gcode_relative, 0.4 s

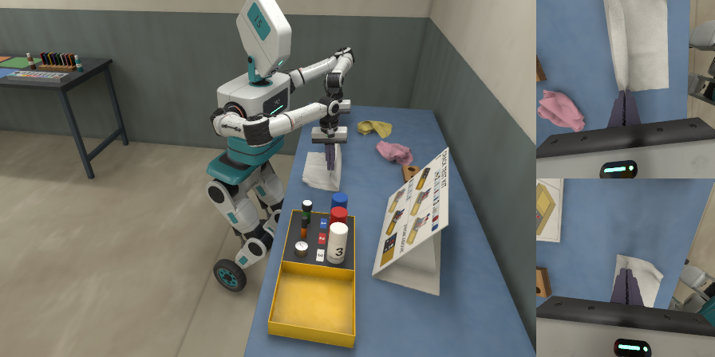R 451 -93 106, 9 7 -99, -94 -33 -11, 2. L 371 146 106, 12 0 -99, -93 -34 -11, 2. Base. Camera 886 -1249 888, -44 70 -57, 85 53 -1

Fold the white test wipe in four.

T1 G91 G1 X-35.0 Y-10.9 Z-20.8 A0.1 B-0.5 C-0.6 S4.2
T2 G91 G1 X-32.8 Y-10.5 Z-21.6 A0.4 B-0.5 C-0.5 S5.6
